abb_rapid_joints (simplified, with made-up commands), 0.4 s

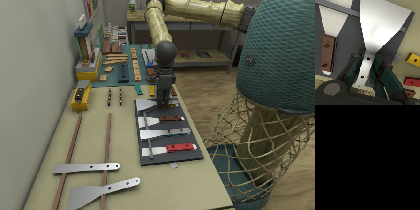R joints 95 36 74 123 87 77 -89, 576 -31 46, 0 0 -100, -7 -100 0, 24. Torso joints 658. Base. Camera 778 635 523, -21 -78 -59, -97 23 4
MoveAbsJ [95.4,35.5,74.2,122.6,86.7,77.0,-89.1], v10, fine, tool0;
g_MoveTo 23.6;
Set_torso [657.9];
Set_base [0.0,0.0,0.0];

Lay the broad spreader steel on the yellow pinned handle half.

MoveAbsJ [95.2,35.6,73.9,122.4,86.2,76.7,-89.1], v10, fine, tool0;
g_MoveTo 14.9;
